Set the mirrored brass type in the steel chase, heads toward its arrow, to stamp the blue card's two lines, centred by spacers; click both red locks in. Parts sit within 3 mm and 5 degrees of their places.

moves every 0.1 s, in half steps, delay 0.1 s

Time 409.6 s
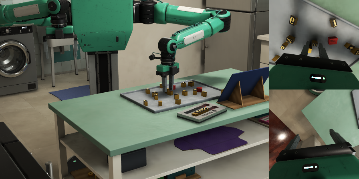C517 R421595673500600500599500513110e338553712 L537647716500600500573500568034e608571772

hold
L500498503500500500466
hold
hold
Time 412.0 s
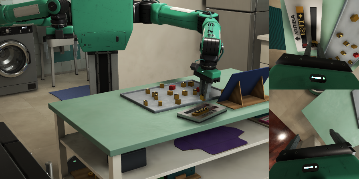C517 R421595673499600500599501513110e338553712 L572637652492599511442486580020e586569740

L517528469499478498500
L509524489499490498500
L502512499
hold
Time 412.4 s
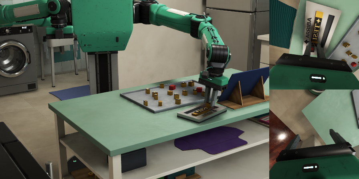C517 R421595673500600500599500513110e338553712 L575642645490599510430486570020e577572732

hold
hold
L500504503
L501510504
L501508504
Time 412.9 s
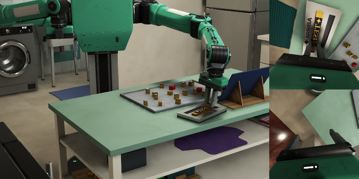C517 R420595673500600500599500513110e338553712 L575643645490599510430486570020e577573732

L500504503
L500500500
L500500500
L501502502494500495500
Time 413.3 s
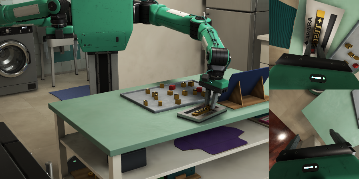C517 R421595673500600500599500513110e338553712 L576645645490599510430486570020e576574732

L501506502489500488500
L500508503486498488500
L500508503486498488500
L498506501492500491500
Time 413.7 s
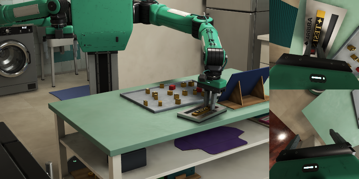C517 R420595673500600500599500513110e338553712 L575646645497600504429495571020e580573735

L496500498
L493500497
L495500496
hold
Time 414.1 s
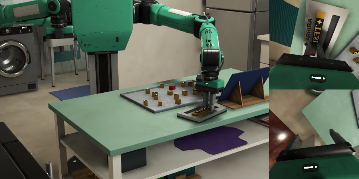C517 R421595673500600500599500513110e338553712 L575647645500600500429500571020e582573736

hold
L497500500498500501514
hold
hold
